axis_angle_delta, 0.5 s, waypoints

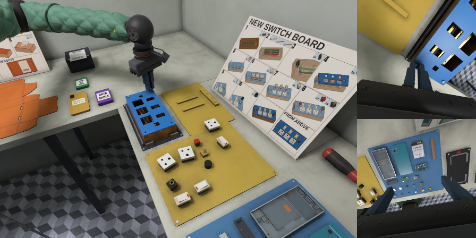R 703 -313 234, 0 0 -100, 0 -100 0, 110. L 618 412 66, 0 0 -100, -93 -38 0, 8. Base. Camera 459 -242 489, 28 69 -67, 90 -42 -6

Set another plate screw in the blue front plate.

right position: 0.0 0.0 0.0; rotation: 0.60 -0.80 -0.05 0.1
left position: 0.0 0.0 -0.5; gripper: 0.0
base: 0.0 0.0 0.0
